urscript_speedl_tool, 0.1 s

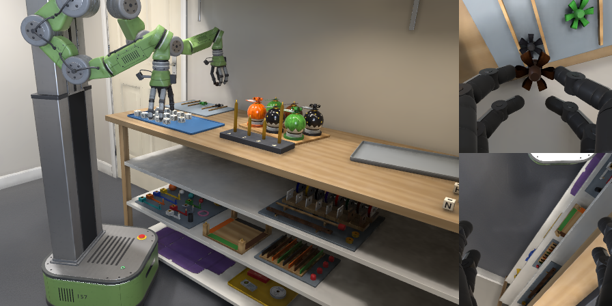R -234 318 1350, 0 100 0, 12 0 99, 126, tips 18 -74 147, 18 74 147, -18 74 147, -18 -74 147. L -42 326 2157, 10 99 8, -54 -1 84, 37, tips 19 25 146, 18 -28 147, -18 -20 145, -18 20 145. Base. Camera 478, 1 33 94, 100 -4 0

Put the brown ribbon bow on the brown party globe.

speedl(in_tool([0.000, 0.000, 0.000, 0.00, 0.00, 0.00]), a=5) # right
rq_move(0) # right
set_thumb([0.000, 0.000, 0.000]) # right
set_index([0.000, 0.000, 0.000]) # right
set_middle([0.000, 0.000, 0.000]) # right
set_ring([0.000, 0.000, 0.000]) # right
speedl(in_tool([-0.054, -0.159, -0.083, -0.18, -0.07, -0.77]), a=5) # left
rq_move(211) # left
set_thumb([0.000, 0.000, 0.000]) # left
set_index([0.000, 0.000, 0.000]) # left
set_middle([0.000, 0.000, 0.000]) # left
set_ring([0.000, 0.000, 0.000]) # left
set_base([0.000, 0.000, 0.00])
